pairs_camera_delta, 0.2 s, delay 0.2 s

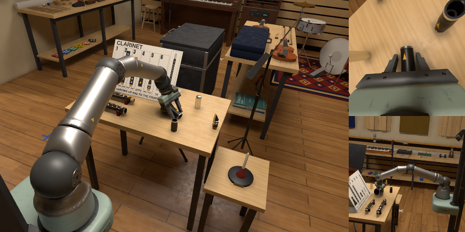R 11 -15 1235, 38 84 38, -70 53 -47, 49. Base. Camera 1467, 6 -81 -58

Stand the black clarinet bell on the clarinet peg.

position x=+0 y=+0 z=-1 rotation rx=+0.5 ry=-0.5 rz=+0.4 grip=-3 | base forward=+0 left=+0 turn_left=+0.0
